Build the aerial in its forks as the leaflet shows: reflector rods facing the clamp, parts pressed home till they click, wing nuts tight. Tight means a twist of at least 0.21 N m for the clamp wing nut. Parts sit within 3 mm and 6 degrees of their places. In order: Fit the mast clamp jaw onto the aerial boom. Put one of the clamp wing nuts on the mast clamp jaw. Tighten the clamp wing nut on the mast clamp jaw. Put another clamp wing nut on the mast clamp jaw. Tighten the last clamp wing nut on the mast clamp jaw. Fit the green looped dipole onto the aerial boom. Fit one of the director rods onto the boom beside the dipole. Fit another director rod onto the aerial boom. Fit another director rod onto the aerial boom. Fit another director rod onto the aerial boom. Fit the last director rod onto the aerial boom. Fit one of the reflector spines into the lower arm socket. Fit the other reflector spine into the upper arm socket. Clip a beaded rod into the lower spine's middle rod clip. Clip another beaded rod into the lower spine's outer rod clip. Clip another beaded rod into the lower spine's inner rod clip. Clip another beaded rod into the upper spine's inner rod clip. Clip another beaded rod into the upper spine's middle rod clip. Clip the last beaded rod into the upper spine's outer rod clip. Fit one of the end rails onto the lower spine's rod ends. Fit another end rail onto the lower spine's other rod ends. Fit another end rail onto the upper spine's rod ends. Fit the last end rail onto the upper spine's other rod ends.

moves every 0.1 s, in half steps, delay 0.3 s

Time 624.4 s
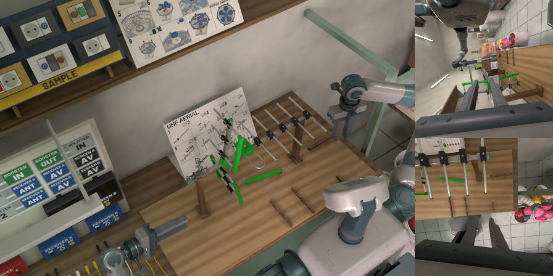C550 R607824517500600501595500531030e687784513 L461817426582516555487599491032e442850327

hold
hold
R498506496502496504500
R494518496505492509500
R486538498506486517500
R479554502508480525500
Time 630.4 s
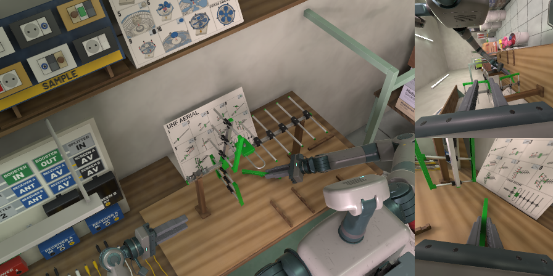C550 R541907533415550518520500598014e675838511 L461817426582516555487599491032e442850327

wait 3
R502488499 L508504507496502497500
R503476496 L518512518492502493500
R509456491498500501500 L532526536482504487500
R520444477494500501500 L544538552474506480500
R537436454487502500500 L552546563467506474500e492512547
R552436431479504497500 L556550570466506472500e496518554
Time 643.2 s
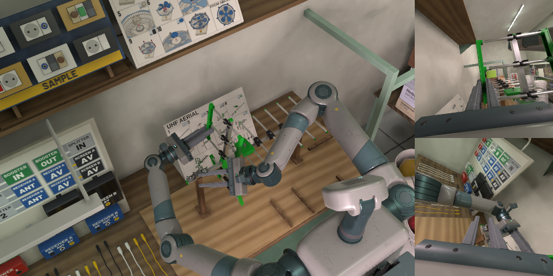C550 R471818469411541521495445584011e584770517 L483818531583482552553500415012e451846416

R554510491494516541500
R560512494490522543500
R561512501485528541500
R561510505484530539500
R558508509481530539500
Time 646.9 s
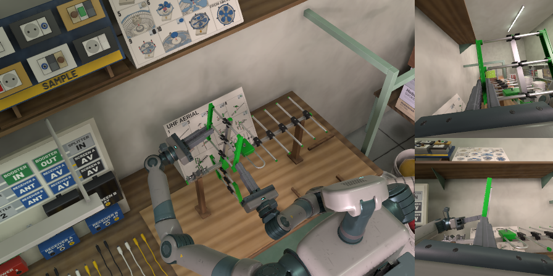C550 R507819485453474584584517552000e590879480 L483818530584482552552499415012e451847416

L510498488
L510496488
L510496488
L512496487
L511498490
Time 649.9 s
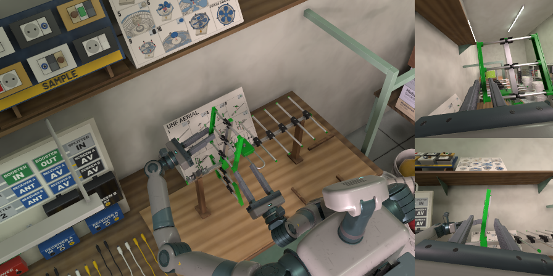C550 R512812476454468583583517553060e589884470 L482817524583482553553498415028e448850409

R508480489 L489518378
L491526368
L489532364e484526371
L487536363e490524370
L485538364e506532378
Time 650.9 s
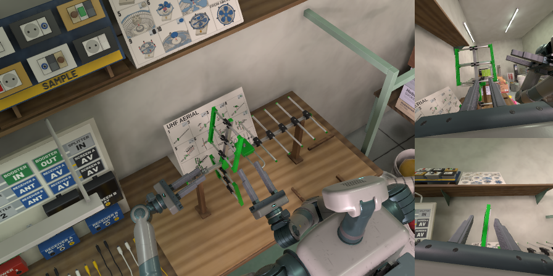C550 R515803471455459579582516555060e586883470 L473826478583483554554498416028e441859363

L478554368e542524402
L477556370e539514404
L473558377e536506412
L472556387503502501510e543518435
L476548409e540522460
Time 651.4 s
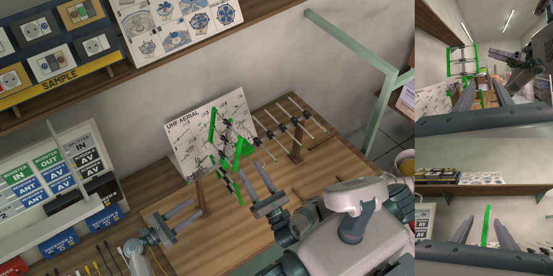C550 R515803471455459579582516555060e586882470 L468836450583483554554498416050e448865339

L483538435e528518477
L491522464e513508491
Le503502501
hold
hold
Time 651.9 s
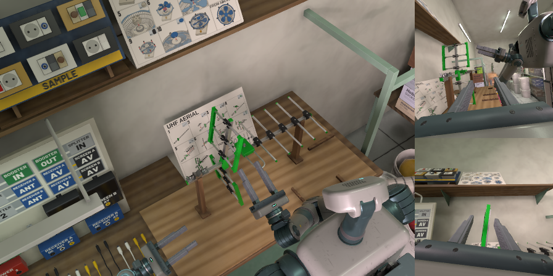C550 R515803471455459579582516555060e586882470 L462847428583483554554498416060e456868324

hold
hold
hold
hold
hold
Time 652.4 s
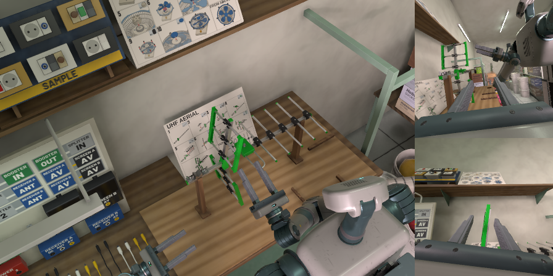C550 R515803471455459579582516555060e586882470 L461849426583483553554499416060e457868323

hold
hold
hold
hold
hold
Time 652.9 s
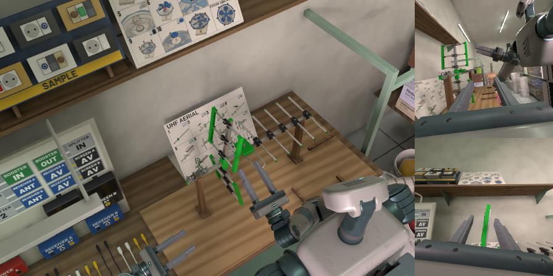C550 R515803471455459579582516555060e586882470 L461849426583483553553499416060e457868323

done
